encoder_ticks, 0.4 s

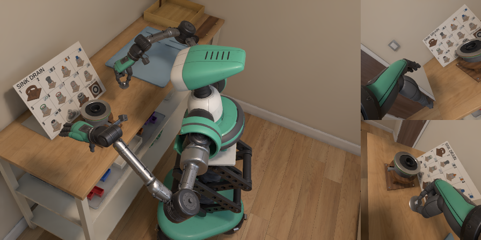R joints 128 61 -88 123 92 -72 35, 479 -123 189, -2 -1 -100, 86 51 -2, 7, tips 16 30 124, 16 59 125, 7 45 62, -10 42 56, -22 42 51. L joints 115 91 -68 116 99 -61 6, 516 328 269, 32 -13 -94, -87 35 -34, 96, tips 15 12 123, 21 -106 124, 4 -106 125, -13 -107 122, -28 -104 102. Torso joints 137. Base. Camera 118 1066 1235, 4 -69 -72, -98 -15 10
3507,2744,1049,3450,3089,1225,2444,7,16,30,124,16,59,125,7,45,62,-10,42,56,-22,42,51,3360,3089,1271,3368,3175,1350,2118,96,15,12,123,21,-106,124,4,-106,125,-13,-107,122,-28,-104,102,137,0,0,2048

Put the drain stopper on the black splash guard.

3514,2511,1045,3281,3057,1226,2522,0,17,42,121,18,48,122,7,45,62,-10,42,57,-22,42,51,3360,3088,1271,3367,3176,1351,2117,96,15,12,123,21,-106,124,4,-106,125,-13,-107,122,-28,-104,102,138,0,0,2048
